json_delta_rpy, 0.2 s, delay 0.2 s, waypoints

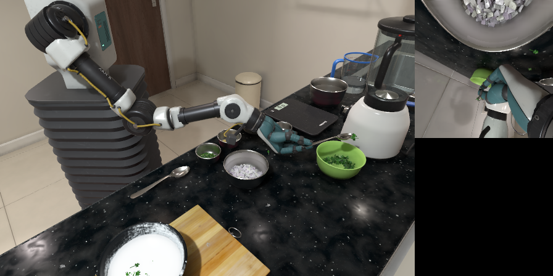R 708 -320 98, 90 -39 19, 25 12 -96, 0, tips 16 41 124, 17 52 125, 6 45 63, -10 43 55, -22 41 51. Camera 504 -908 544, -9 81 -58, 100 7 -5

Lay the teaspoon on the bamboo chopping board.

{"arm": {"position": {"x": -24.7, "y": -10.2, "z": 7.0}, "rotation": {"roll": 0.1, "pitch": -0.6, "yaw": -5.5}, "thumb": {"thumb_x": 4.2, "thumb_y": 21.0, "thumb_z": -9.0}, "index": {"index_x": 3.5, "index_y": -21.4, "index_z": -10.1}, "middle": {"middle_x": 0.0, "middle_y": 0.0, "middle_z": 0.5}, "ring": {"ring_x": -0.2, "ring_y": -0.2, "ring_z": 0.0}, "little": {"little_x": 0.4, "little_y": -0.4, "little_z": 0.4}}}
